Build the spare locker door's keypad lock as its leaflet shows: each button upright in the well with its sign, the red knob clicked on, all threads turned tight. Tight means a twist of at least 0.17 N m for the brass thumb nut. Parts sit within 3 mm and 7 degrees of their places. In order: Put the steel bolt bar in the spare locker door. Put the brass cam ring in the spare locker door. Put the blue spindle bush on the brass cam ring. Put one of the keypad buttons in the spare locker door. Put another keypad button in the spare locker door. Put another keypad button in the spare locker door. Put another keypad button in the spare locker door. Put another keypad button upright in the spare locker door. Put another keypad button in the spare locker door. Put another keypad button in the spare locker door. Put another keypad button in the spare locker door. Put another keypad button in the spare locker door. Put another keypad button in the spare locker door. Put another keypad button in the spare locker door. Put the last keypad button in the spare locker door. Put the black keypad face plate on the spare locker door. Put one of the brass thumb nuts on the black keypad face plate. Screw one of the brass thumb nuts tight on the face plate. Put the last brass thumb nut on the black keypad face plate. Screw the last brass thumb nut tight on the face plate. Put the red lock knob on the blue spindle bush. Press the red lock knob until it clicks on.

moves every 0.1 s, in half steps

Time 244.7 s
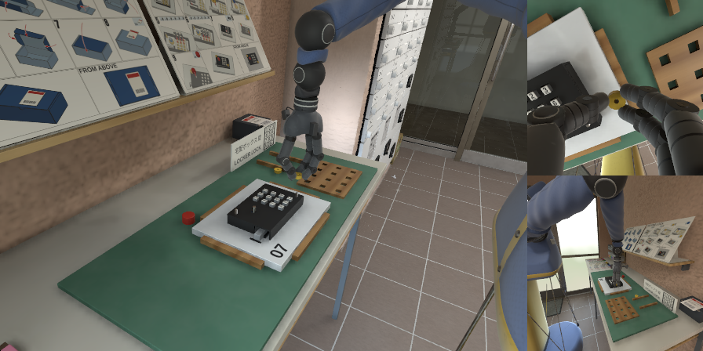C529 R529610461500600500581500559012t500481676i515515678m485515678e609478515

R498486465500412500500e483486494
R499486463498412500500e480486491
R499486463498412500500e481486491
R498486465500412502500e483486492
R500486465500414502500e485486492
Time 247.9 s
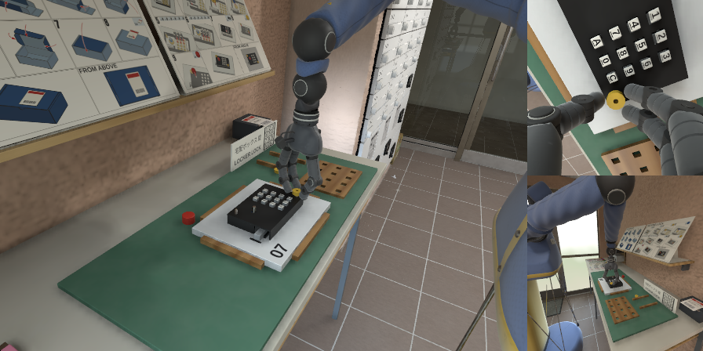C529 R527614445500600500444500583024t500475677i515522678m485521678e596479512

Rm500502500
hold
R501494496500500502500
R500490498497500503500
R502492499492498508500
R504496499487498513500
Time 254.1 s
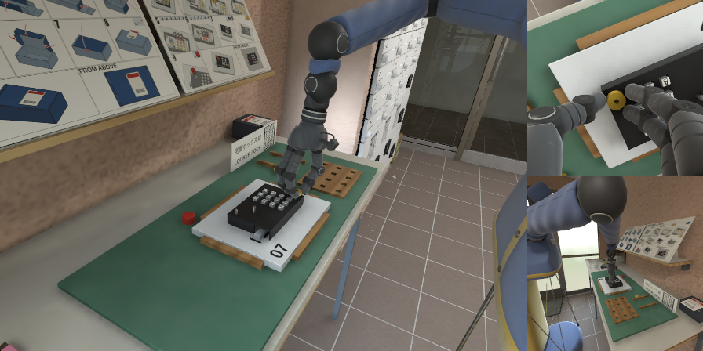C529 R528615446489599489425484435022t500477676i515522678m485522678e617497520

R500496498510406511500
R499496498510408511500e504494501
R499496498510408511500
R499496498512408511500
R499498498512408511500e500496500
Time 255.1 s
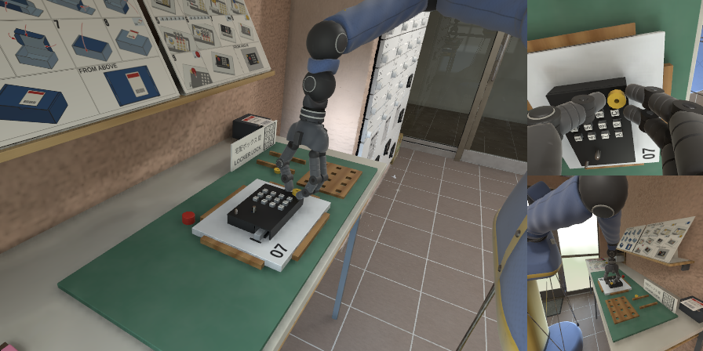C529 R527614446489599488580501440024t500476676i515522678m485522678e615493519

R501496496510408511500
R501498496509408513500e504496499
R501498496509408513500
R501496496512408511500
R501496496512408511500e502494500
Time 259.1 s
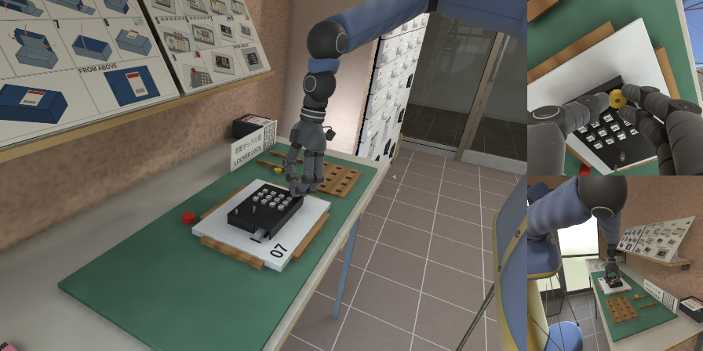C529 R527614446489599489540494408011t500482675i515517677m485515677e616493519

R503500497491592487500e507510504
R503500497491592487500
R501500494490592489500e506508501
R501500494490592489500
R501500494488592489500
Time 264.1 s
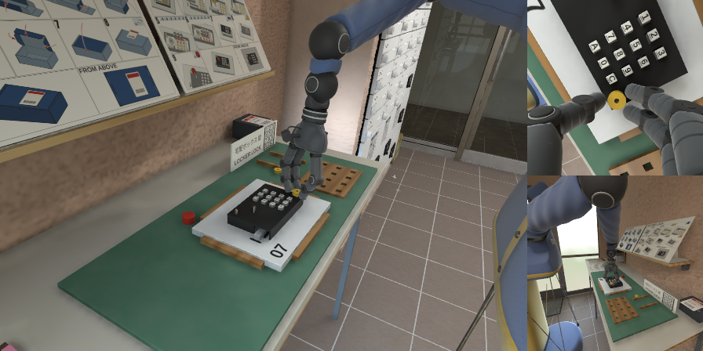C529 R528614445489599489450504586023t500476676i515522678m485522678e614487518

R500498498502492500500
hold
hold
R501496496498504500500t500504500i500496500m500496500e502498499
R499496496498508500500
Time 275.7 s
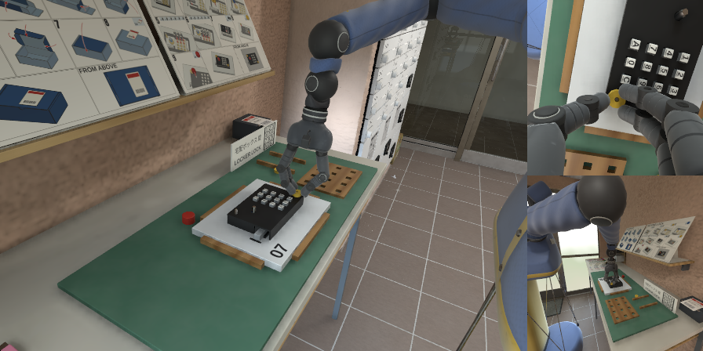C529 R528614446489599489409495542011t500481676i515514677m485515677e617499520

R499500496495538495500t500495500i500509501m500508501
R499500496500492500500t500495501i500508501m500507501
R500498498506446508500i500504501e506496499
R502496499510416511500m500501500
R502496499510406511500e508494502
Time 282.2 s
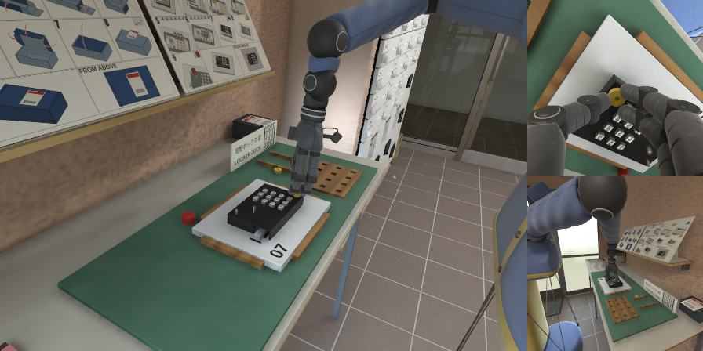C529 R527614446489599489501489401009t500483676i515515677m485515677e616495519

R501502494488592489500
R501502494490592489500
R501502494490592489500i500499500e508512502
R502502492490592489500
R500502492490592489500e507510504
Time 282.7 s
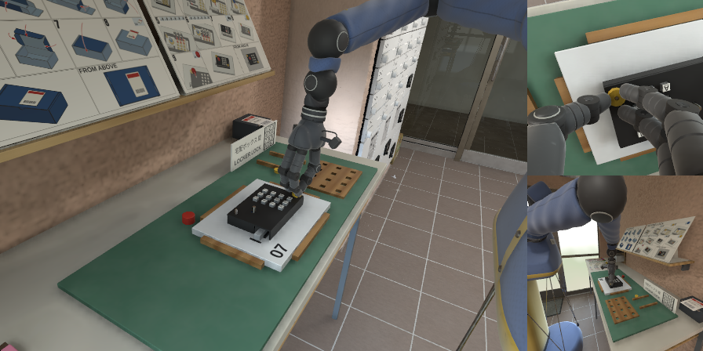C529 R528614446489599489424485437009t500483675i515514677m485515677e617496520

R500502492488592489500e506510501
R500502492488592489500e508512502
R500502492490592489500e506516501
R498500491490594489500e504512501
R498500493490594489500t500501500i500503500m500502500e506508501
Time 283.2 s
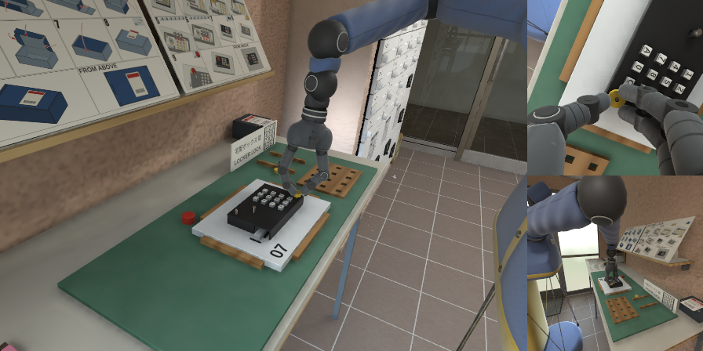C529 R528614446490599489402492520009t500483675i515513677m485515677e616498520

R497500495492584492500t500496501i500507501m500505501
R497500495495550495500t500493501i500508501m500507501
R499500496498508500500t500494501
R501498496505458505500t500495501i500504501
R502496499510422511500t500498500e510496502
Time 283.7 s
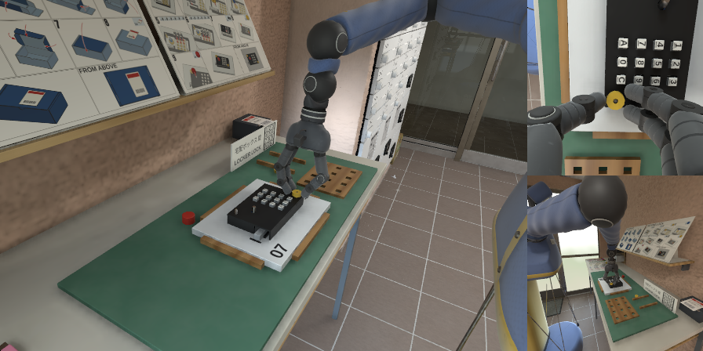C529 R528614445490599489411496545023t500476677i515522678m485522678e616499520

R502496499509408513500
R500498498510406511500t500501500e506494501
R500498500510408511500
R498498500510408511500e504494501
R500498498510406511500
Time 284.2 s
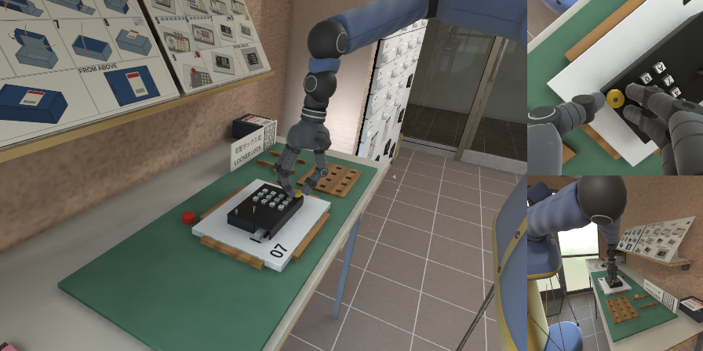C529 R528614446490599488410486460024t500476677i515522678m485522678e617497520

R500498498511406513500
R499498498511408513500e502496499
R499496498510408511500
R499496498510408511500e499494498
R499498498510408511500
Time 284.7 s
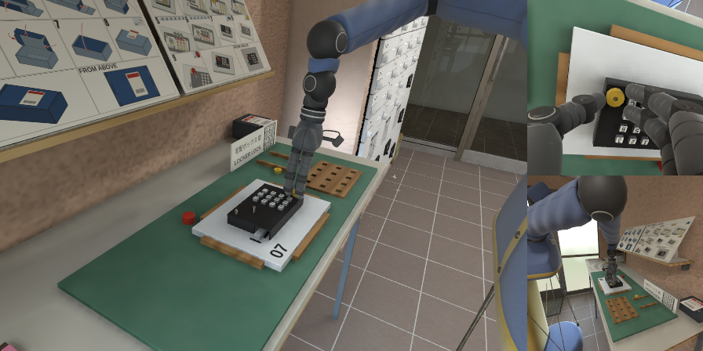C529 R527614446489599488476486404024t500476677i515522678m485522678e616495519

R499498498510408511500e502496500
R500498498510408511500
R499496496511408513500e506494501
R499496496511406513500
R499496496510406511500e500494500
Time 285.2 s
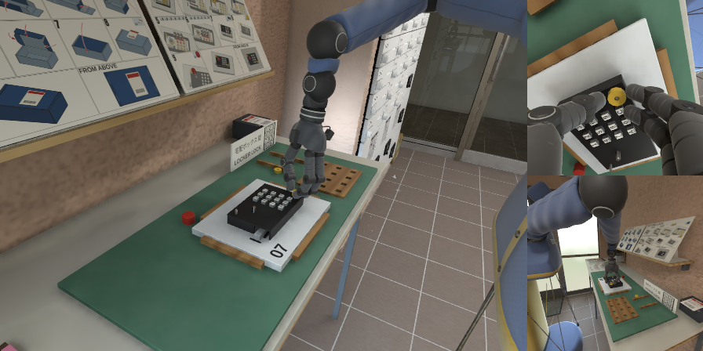C529 R527614446489599489560498420024t500476677i515522678m485522678e615493519

R501498496510408511500
R501496496510408511500e504494501
R501498496510408511500
R499496496509408513500e502494499
R501496494509408513500
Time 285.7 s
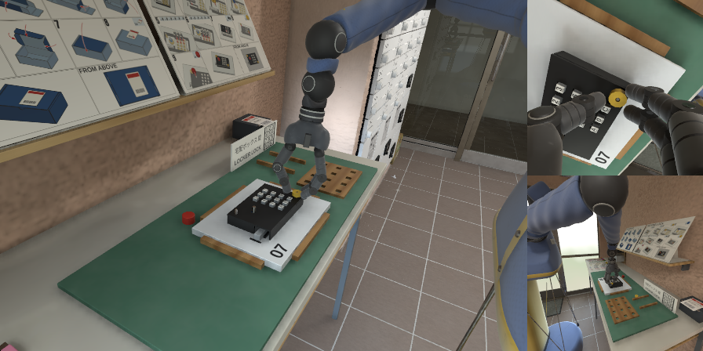C529 R527614445490599488599510495024t500476677i515522678m485522678e614491519

R501496494511408513500
R501498496512408511500e500494500
R503498497510408511500
R501498496510408511500e506492501
R503498497510408511500
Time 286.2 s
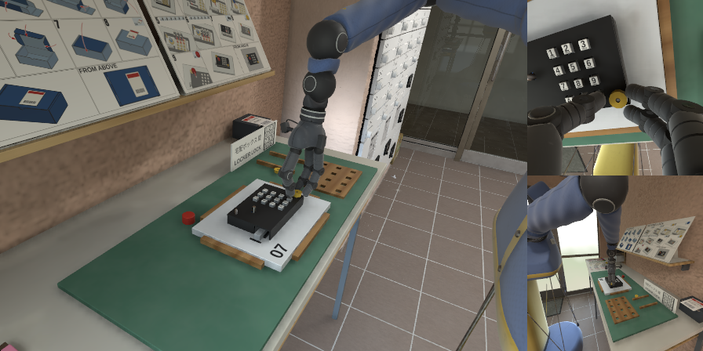C529 R527614445489599489565516574024t500476677i515522678m485522678e613489518

R503496497510408511500
R503496497510408511500e506494501
R502498499509408513500
R500498498509406513500e506494499
R502498499510406511500
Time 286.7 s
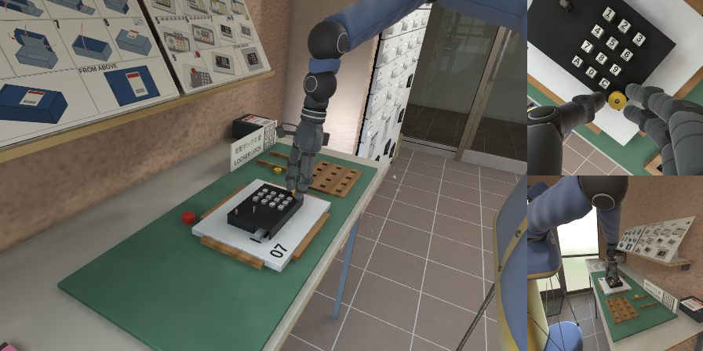C529 R527614445489599488483510598024t500476677i515522678m485522678e613487518

R502498499510422509500
R500498498505458505500
hold
hold
R503496497500504500500t500503500i500497500m500497500
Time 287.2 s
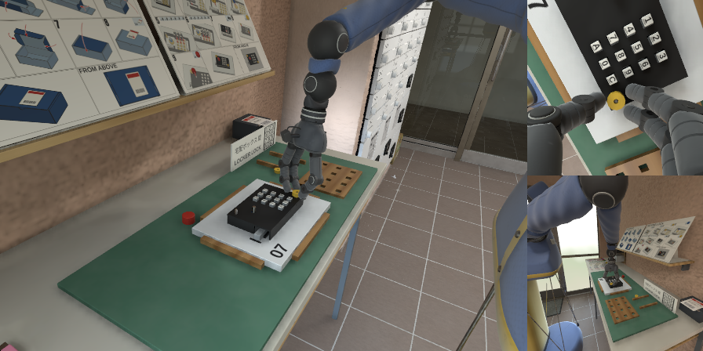C529 R527614445489599488448505585024t500476677i515522678m485522678e613486518

R503496497500508500500t500506500i500494500m500495500
Rm500495500
R501498496499510498500t500502500i500499500m500499500e502498500
R501498496495540495500t500504499i500497499m500497499
R499498498494574492500t500506497i500495498m500495498
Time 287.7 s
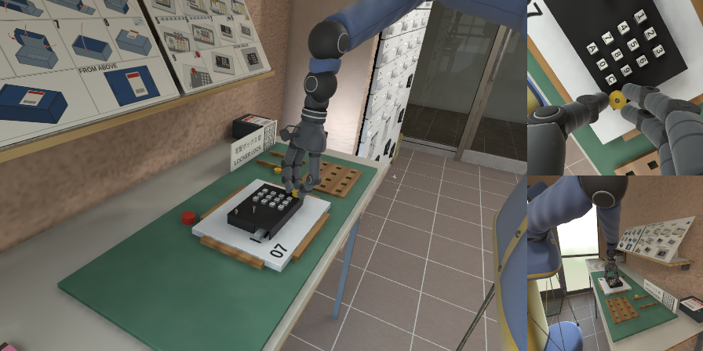C529 R528614445489599488463507593014t500481677i515518678m485519678e613486518

R499498498492590490500e505510503
R499498498491594487500t500506498m500494498
R500498498491594487500t500502500i500499500m500496499e505508503
R501498496490594489500m500497499
R499498496490594489500t500501500m500498500e509512504
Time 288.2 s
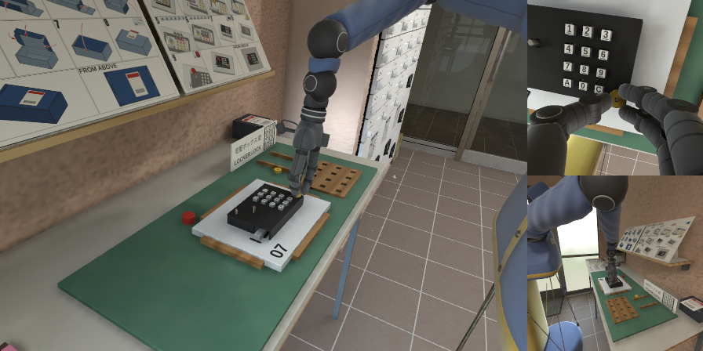C529 R527614445489599489548515586007t500486675i515513677m485516677e614488518

R499500496490594489500i500499500
R501500496490594489500m500496499e504510501
R501500494489594487500t500501500
R502500492489594487500t500502500
R504500493490594489500e509512504
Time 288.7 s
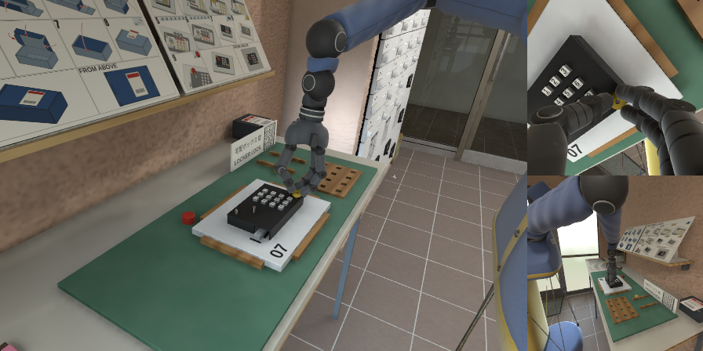C529 R527614446490599489598512515005t500486675i515509675m485518678e614491519

R502500492490594489500e509508504
R502500492488596489500e508512502
R499502494488596489500m500495499e506514501
R500502492488594489500t500499500i500505502m500496499
R500502492488594489500i500506503m500497500
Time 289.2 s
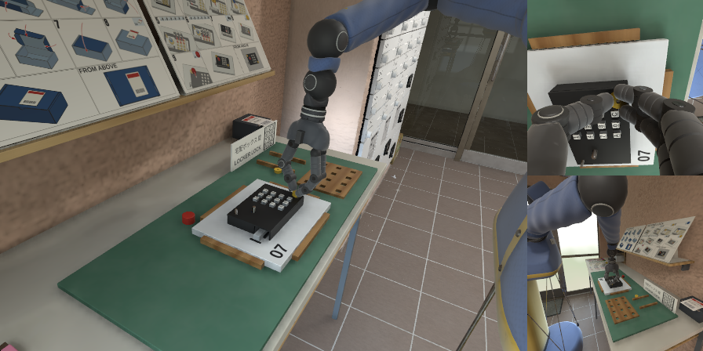C529 R528614447489599489573500432003t500486676i515507674m485517678e615492519

R498502491488594489500m500498500e506514501
R498502491490596489500e502508500
R496500491490596489500i500510504e507512504
R498500491490594489500t500500501e509514504
R498500493490594489500e509512504
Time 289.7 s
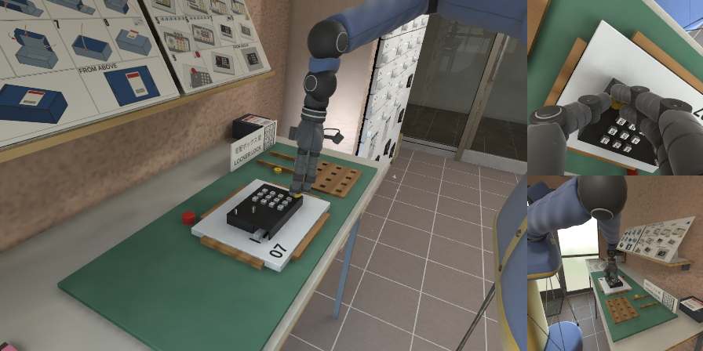C529 R528614447490599489492488401005t500483676i515503673m485518678e616495519

R498500493490596489500t500501500i500507504m500498500
R496500493490594491500t500501499i500502501m500498499e510510502
R495500495492578492500t500499499m500500499
R497498495495544495500t500498499i500507502m500501499
R499500496500500500500t500497499i500509503m500504500
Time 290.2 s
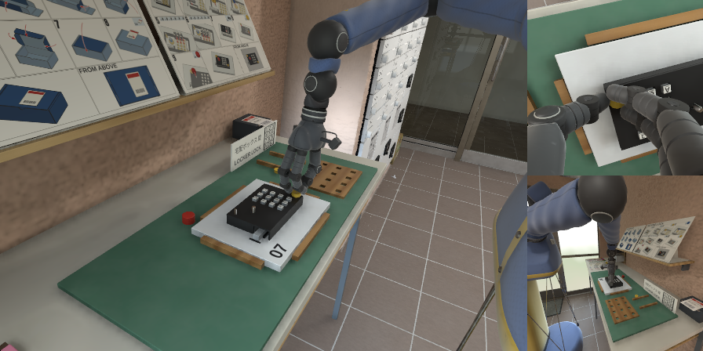C529 R528614446490599489428485432005t500481676i515499670m485518678e616496519

R499498496504452507500t500495500i500516505m500505501
R497496495507418512500t500495500i500523507m500503500e506496499
R497498497509406513500i500528509
R495498497511406513500t500499500i500530509
R497502495512406511500i500527508e501496502
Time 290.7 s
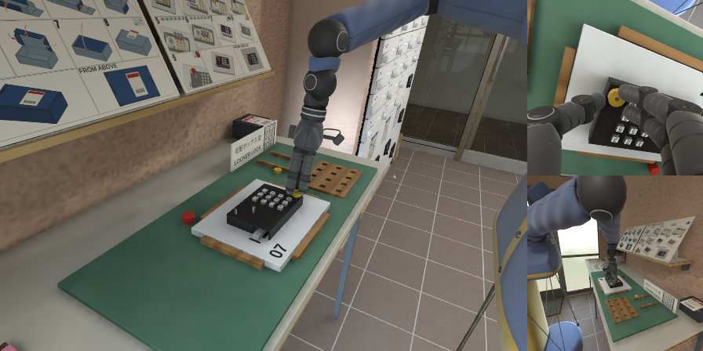C529 R527613446489599489487487402021t500476676i515516674m485522678e616495519

R499504494510404511500
R499498496510404511500i500498500e502494500
R501496496509406513500i500489498
R501494496511408513500i500488498e502494499
R501496496511408513500
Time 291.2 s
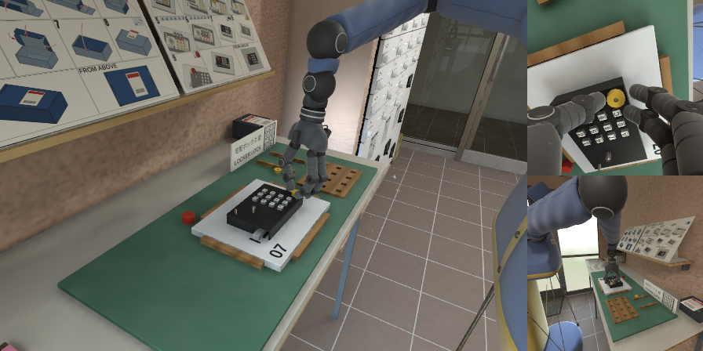C529 R527614446489599489570499428026t500476676i515526679m485522678e615493519

R499498496510408511500e500494500
R499498496510410511500
R499496496510418509500
R501498496510450502500e484490496
R499498496510484494500
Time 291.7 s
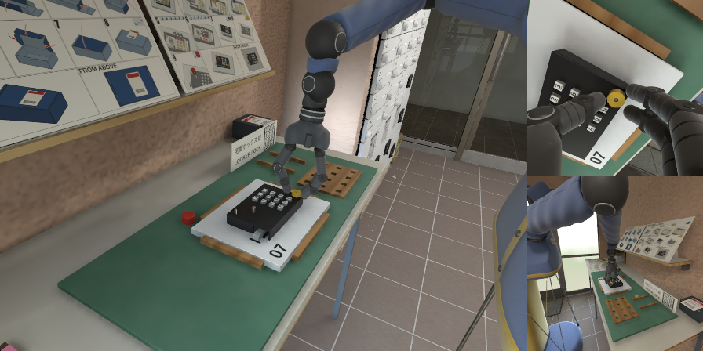C529 R527614445490599490599509494024t500476676i515523678m485522678e612491518

R498500493511498490500
R498500493513500489500
R499500496513502491500
R499498496508502492500
R500498498505500495500
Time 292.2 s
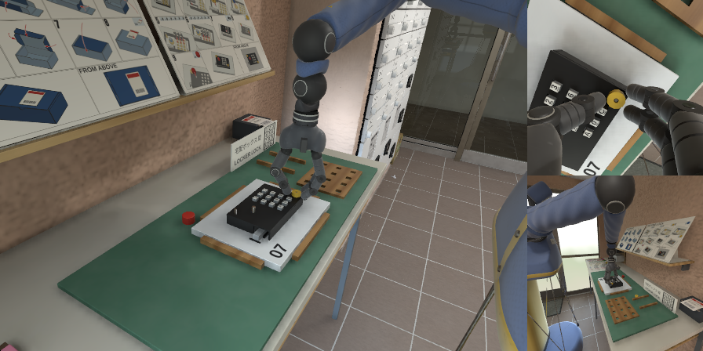C529 R527615445499600499600501495024t500476676i515523678m485522678e598486514

hold
hold
Ri500498499
Rt500504500i500494499m500495500
Ri500495500
Rt500504500i500496500
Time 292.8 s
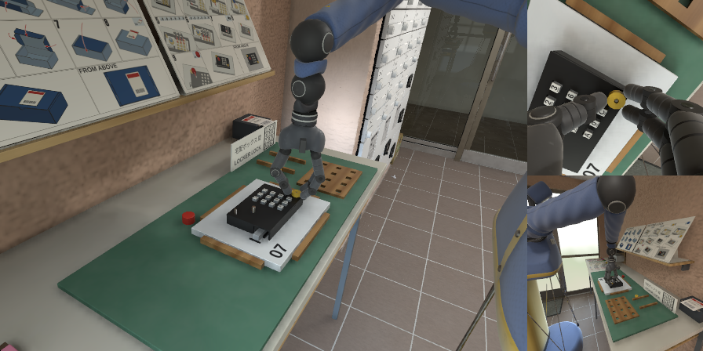C529 R526615445500600500600500495018t500479676i515519678m485519678e597486514

Rt500504500i500496500m500495500
Rt500499500i500495500m500495500
Rt500501500i500500501m500499500
Rt500516493i500489495m500489495
Rt500531484i500478489m500478489
Rt500539477i500471485m500470485
